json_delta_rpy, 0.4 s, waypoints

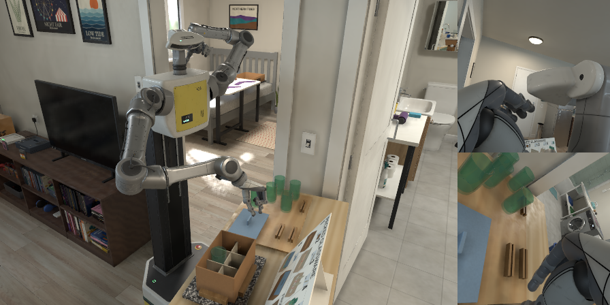R 614 -156 162, 35 -16 -93, 32 95 -4, 6, tips 16 35 135, 17 67 136, 7 46 80, -11 43 71. L 53 91 679, 36 -80 -48, -88 -11 -47, 104, tips 9 10 133, 25 -112 135, 6 -113 135, -11 -113 131. Camera 1196 -1059 904, -57 71 -41, 78 63 0

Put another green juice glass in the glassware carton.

{"right": {"position": {"x": -11.3, "y": 150.9, "z": -2.6}, "rotation": {"roll": 0.6, "pitch": -0.5, "yaw": 17.3}, "thumb": {"thumb_x": 0.5, "thumb_y": 0.6, "thumb_z": -0.2}, "index": {"index_x": -0.2, "index_y": 0.0, "index_z": 0.0}, "middle": {"middle_x": 0.0, "middle_y": 0.5, "middle_z": 0.5}, "ring": {"ring_x": 0.0, "ring_y": 0.2, "ring_z": -0.3}}, "left": {"position": {"x": 0.0, "y": 0.8, "z": 0.0}, "thumb": {"thumb_x": 0.0, "thumb_y": -0.1, "thumb_z": 0.0}, "middle": {"middle_x": 0.0, "middle_y": 0.1, "middle_z": 0.0}}}
